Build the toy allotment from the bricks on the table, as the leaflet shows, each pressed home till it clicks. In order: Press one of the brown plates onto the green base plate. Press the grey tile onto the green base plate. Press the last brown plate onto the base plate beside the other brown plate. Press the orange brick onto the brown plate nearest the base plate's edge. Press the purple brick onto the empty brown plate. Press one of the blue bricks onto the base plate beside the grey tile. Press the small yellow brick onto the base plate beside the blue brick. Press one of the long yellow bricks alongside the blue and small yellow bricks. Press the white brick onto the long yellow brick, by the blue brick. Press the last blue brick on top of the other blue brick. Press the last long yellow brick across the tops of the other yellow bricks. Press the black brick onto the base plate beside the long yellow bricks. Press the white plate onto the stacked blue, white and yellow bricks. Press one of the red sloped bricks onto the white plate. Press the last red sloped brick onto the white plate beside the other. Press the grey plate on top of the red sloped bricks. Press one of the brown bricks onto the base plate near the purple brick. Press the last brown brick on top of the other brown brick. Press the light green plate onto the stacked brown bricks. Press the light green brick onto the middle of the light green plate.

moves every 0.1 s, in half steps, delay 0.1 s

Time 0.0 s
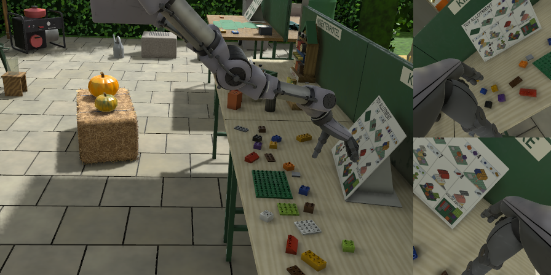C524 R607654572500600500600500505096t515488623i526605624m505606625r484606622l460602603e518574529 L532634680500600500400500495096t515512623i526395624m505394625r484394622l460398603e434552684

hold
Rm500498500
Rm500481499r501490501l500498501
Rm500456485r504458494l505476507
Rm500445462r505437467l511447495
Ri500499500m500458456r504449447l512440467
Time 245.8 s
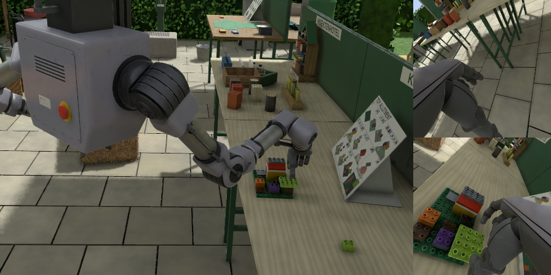C524 R581682593499600499518501598038t515510616i524583617m505543575r489540566l473538559e517641519 L398697653500600500433500426096t515512623i526395624m505394625r484394622l460398603e326615585

Rt500481505i502518504m500555545
Rm500554529
Rm500537510
Rt500498500i500501500m500518500
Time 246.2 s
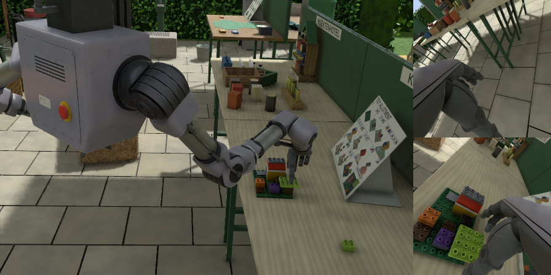C524 R581682593499600499518501598091t515490623i526605625m505588626r489540566l473538559e517641519 L398697653500600500433500426096t515512623i526395624m505394625r484394622l460398603e326615585

Rt500499500
Rt500505501i500499500m500501499
R503500490t500509501i500496500m500494499
R509500475t500510501i499494501m500491500
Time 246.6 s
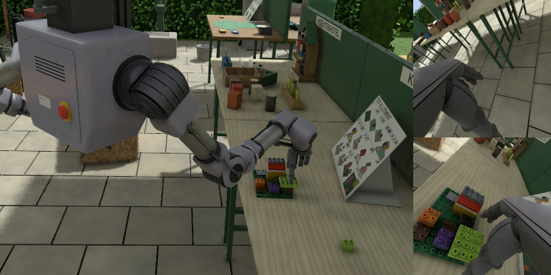C524 R581682593499600499518501598096t515489623i526604625m505605626r489540566l473538559e517641519 L398697653500600500433500426096t515512623i526395624m505394625r484394622l460398603e326615585

R521500448t500510500i499493499m500490500
R532500426500498500500t500510500i500495498m500489500
R539500408500496500500t500511500m500489500
R542500401t500511500i500496499m500489500
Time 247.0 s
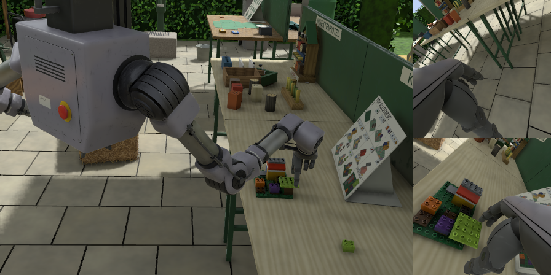C524 R584682583499600499517501598075t515503624i525592626m505593625r489540566l473538559e520644512 L398697653500600500433500426096t515512623i526395624m505394625r484394622l460398603e326615585

R542500399500496500500t500511500i499493500m500489500
R542500399t500511500i499490500m500489500
R542500401500498500500t500504500i499489500m500495500
R542502401500498500500t500502500i499489500m500495500
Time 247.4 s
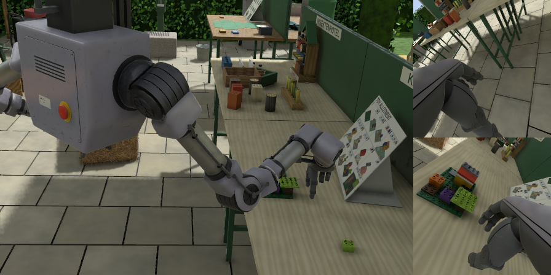C524 R593682563500600499515501599051t515516624i524585625m505579625r489540566l473538559e527645493 L398697653500600500433500426096t515512623i526395624m505394625r484394622l460398603e326615585

R542500399502496500500t500502500i500495500
R542500401t500503500i500495500
R542500401500498500500t500504499i500498500m500498499
R541502403500498500500t500499500i500499500m500499500
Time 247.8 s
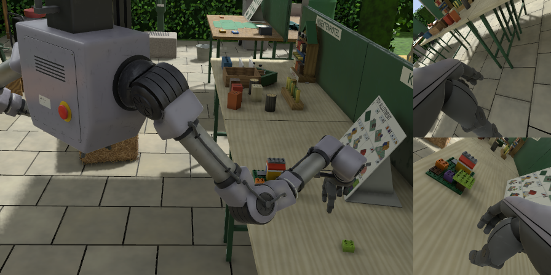C524 R601682544500600500513500599041t515519624i523576625m505574625r489540566l473538559e534641474 L398697653500600500433500426096t515512623i526395624m505394625r484394622l460398603e326615585

R536508410500496500500t500501500
R533516422t500506500i500497500m500497500r500500499
R524528445t500501500i500499500m500501500r500500501
R514538468t500499500m500501500
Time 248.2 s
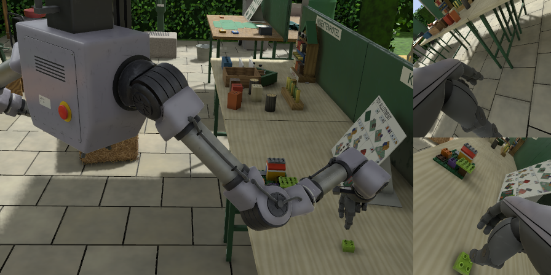C524 R610684523500600500511500599037t515521624i523574625m505572625r489540565l473538559e539635461 L398697653500600500433500426096t515512623i526395624m505394625r484394622l460398603e326615585

R504534484r500500501
R501522494
R500512498
hold
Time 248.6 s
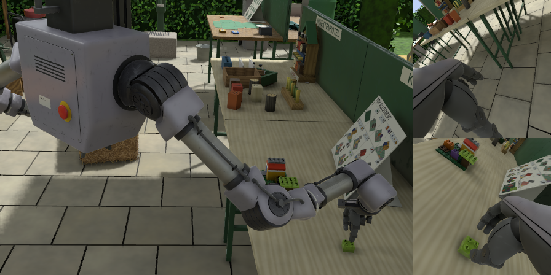C524 R612690518500600500511500599038t515521624i523573625m505573625r489540566l473538559e539634460 L398697653500600500433500426096t515512623i526395624m505394625r484394622l460398603e326615585

hold
R500506500
R500514498
R498522498
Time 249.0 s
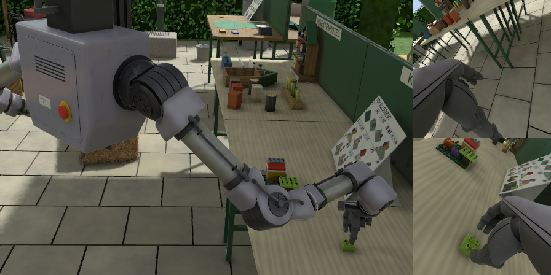C524 R612691518500600500511500599038t515521624i523573625m505573625r489540566l473538559e539635461 L398697653500600500433500426096t515512623i526395624m505394625r484394622l460398603e326615585

R498526498
R500526498
R500522498t500502500i500499500m500498500
R500516500t500505500i500496500m500495500
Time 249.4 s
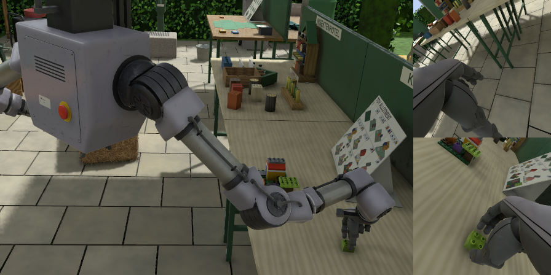C524 R612697518500600500511500599038t515521624i523573625m505573625r489540566l473538559e538636463 L398697653500600500433500426096t515512623i526395624m505394625r484394622l460398603e326615585

R500510500
Rt500504500i500496500m500495500
Rt500501500i500496500m500495500
Rt500499500i500495500m500501500
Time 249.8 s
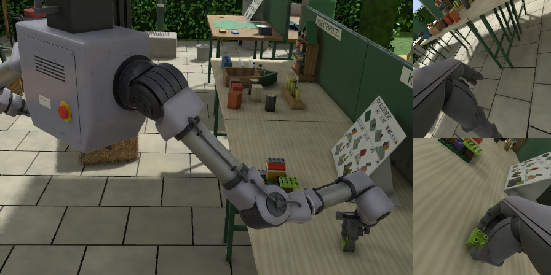C524 R612698518500600500511500599029t515524624i522569625m505568625r489540566l473538559e538636464 L398697653500600500433500426096t515512623i526395624m505394625r484394622l460398603e326615585

Rt500506499i500498500m500497499
Rt502520495i499493498m500492497r500500497l500500499
Rt503533489i499487496m500485494l500500497
Rt504535486i499484494m500483493r500500497
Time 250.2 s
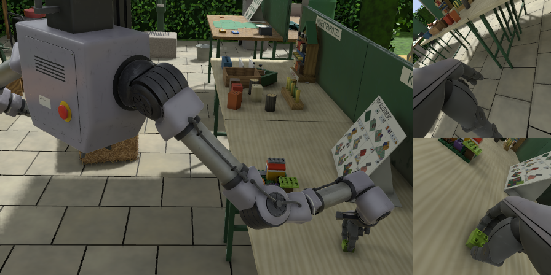C524 R612698518500600500511500599027t515525624i522568625m505567625r489540566l473538559e538636464 L398697653500600500433500426096t515512623i526395624m505394625r484394622l460398603e326615585

Ri499482494m500482492r500500497
R500498500r500500497l500500498
R500488500r500500497l500500498
R500472502r500500497l500500498
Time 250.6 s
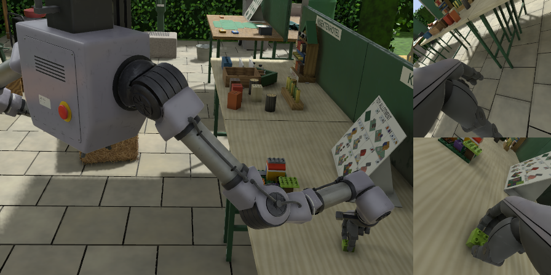C524 R612698518500600500511500599025t515527624i522568625m505567625r489540561l473538556e538636464 L398697653500600500433500426096t515512623i526395624m505394625r484394622l460398603e326615585

R497446510l500501498
R491426521r500501497l500501498
R482426544500498500500
R470438569500496500500l500501498
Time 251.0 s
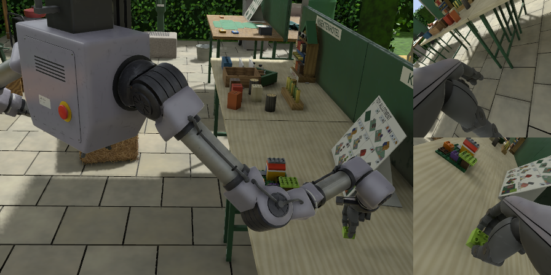C524 R611688520500600500511500599025t515527624i522568625m505567625r488541558l473539553e538635460 L398697653500600500433500426096t515512623i526395624m505394625r484394622l460398603e326615585

R462462590500494500500r500501499
R456484601
R456498601500496500500
R456500603500494500500
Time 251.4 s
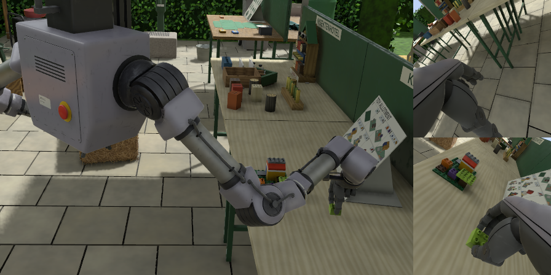C524 R602679539500600500508500600025t515527624i522568625m505567625r488542556l472539551e536639469 L398697653500600500433500426096t515512623i526395624m505394625r484394622l460398603e326615585

R458500601500494500500
R458500601500496500500
R456500601500496500500
R456500603500494500500
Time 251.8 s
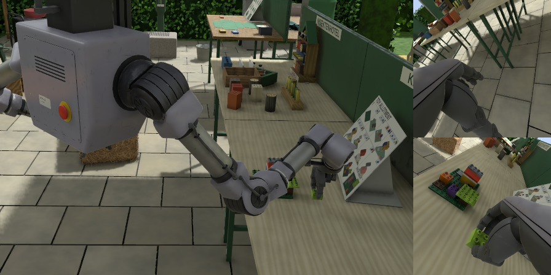C524 R593679560500600500504500600025t515527624i522568625m505567625r488542556l472540551e531644488 L398697653500600500433500426096t515512623i526395624m505394625r484394622l460398603e326615585

R456500601500494500500
R456500599500496500500
R459500591500496500500
R465502582500496500500
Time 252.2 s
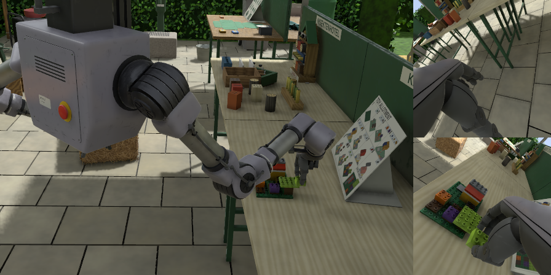C524 R584679581500600500501500600025t515527624i522568625m505567625r488542556l472540551e524643507 L398697653500600500433500426096t515512623i526395624m505394625r484394622l460398603e326615585

R476508561
R482514540500498498500
R491514519
R497510508
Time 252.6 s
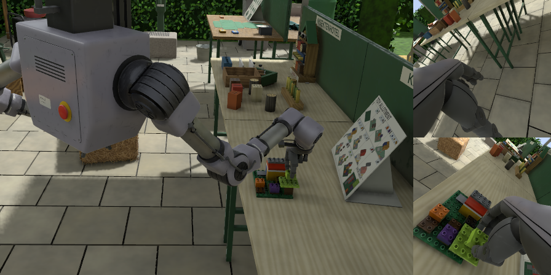C524 R579681592500600500498500600025t515527624i522568625m505567625r488542556l472540551e520640518 L398697653500600500433500426096t515512623i526395624m505394625r484394622l460398603e326615585

R502504500502500500500
R500502498
hold
hold
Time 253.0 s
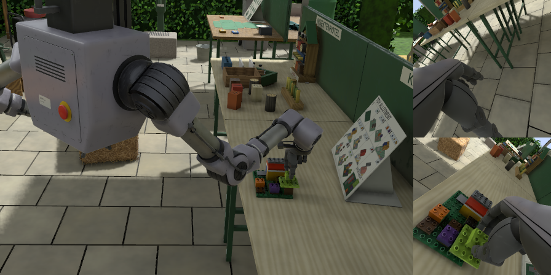C524 R579682593500600500498500600025t515527624i522568625m505567625r488542556l472540551e520640519 L398697653500600500433500426096t515512623i526395624m505394625r484394622l460398603e326615585

R500502500
R500506498
R498508498
R498508498
R500508500
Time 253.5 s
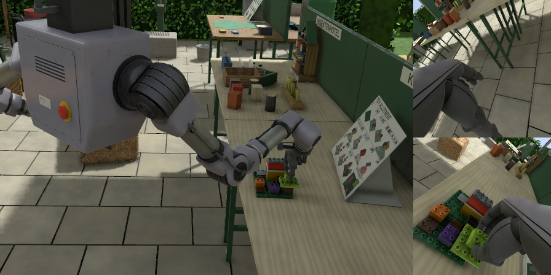C524 R579683592500600500498500600025t515527624i522568625m505567625r488542556l472540551e519640518 L398697653500600500433500426096t515512623i526395624m505394625r484394622l460398603e326615585

R500506500
R500504500
R500504500
hold
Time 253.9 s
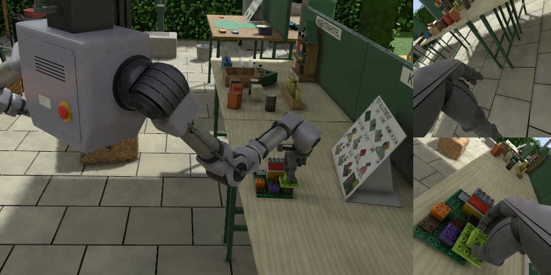C524 R579685592500600500498500600025t515527624i522568625m505567625r488542556l472540551e519640518 L398697653500600500433500426096t515512623i526395624m505394625r484394622l460398603e326615585

hold
R498504500
R498506498
R498510498
R496514497500500502500
R497516495
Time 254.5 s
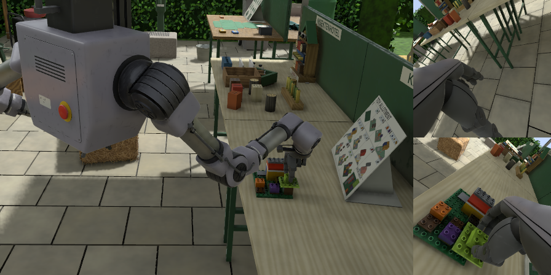C524 R579685592500600501498499600025t515527624i522568625m505567625r488542556l472540551e519640518 L398697653500600500433500426096t515512623i526395624m505394625r484394622l460398603e326615585

R495520495
R495520493
hold
hold
R497510495t503518495i499491498m500491497
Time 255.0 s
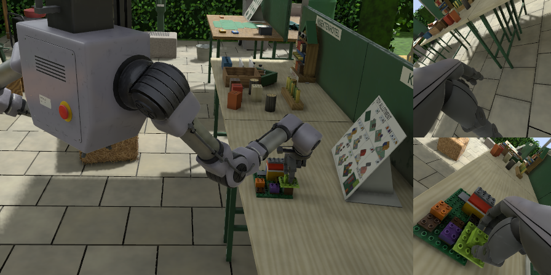C524 R579686592500600501498499600025t515527624i522568625m505567625r488542556l472540551e519641518 L398697653500600500433500426096t515512623i526395624m505394625r484394622l460398603e326615585

R498502498t500500501i500499500m500499500
R500500500t500499500i500501500m500501500
hold
Rt500500499i500501500m500501500
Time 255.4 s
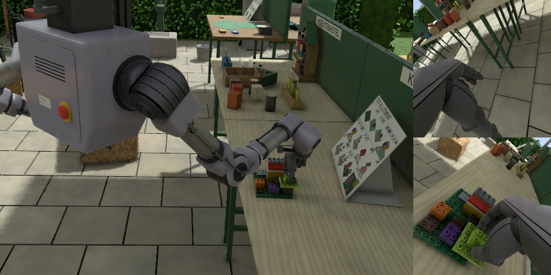C524 R579686592500600500498500600029t515524625i522569625m505568625r488542556l472540551e519640518 L398697653500600500433500426096t515512623i526395624m505394625r484394622l460398603e326615585

R500500500i500501500m500501500
Rt500497500i500504500m500504500
R500498500t500497500
R500490500t500493500i501506500m500506500r500499504l500499503
R500480500t500492500i501508500m500508500r500498506l500499504
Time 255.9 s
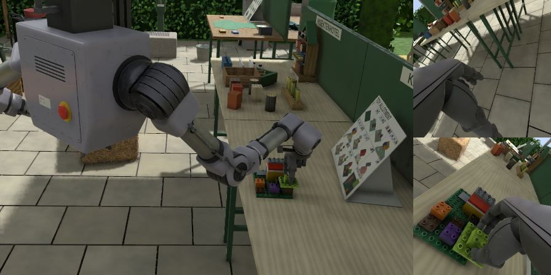C524 R579685592500600500498500600036t515522624i523573625m505573625r488542556l472539551e519640518 L398697653500600500433500426096t515512623i526395624m505394625r484394622l460398603e326615585

R500460500t500490500i501510500m500510500r500498506l500499505
R498440500t500490500i501511500m500511500r500499505l500499505
R486424500t500489500i501511500m500511500r500500504l500499504
R468420500i501507500m500507500
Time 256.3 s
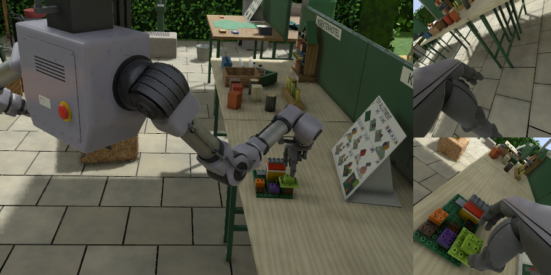C524 R579678592500600500498500600056t515512624i524583625m505583625r489540563l473538557e520640519 L398697653500600500433500426096t515512623i526395624m505394625r484394622l460398603e326615585

R444424498i500502500m500503500
R430434497r500500501l500500501
R430452497
R440470498
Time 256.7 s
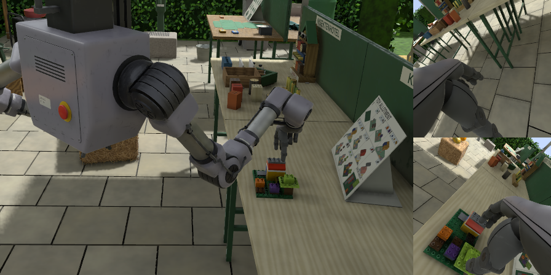C524 R567661592500600501498499600070t514504624i524589625m505589625r489540566l473537559e514642520 L398697653500600500433500426096t515512623i526395624m505394625r484394622l460398603e326615585

R458488498
R472496498
hold
hold
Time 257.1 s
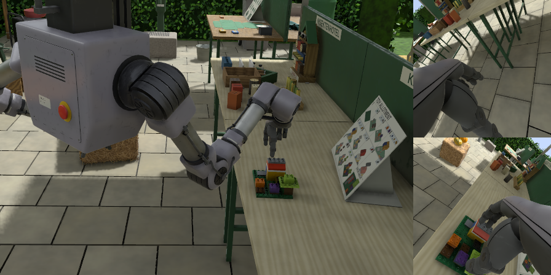C524 R560658591500600501498499600070t514504624i524589625m505589625r489540566l473538560e506645522 L398697653500600500433500426096t515512623i526395624m505394625r484394622l460398603e326615585

hold
hold
hold
hold
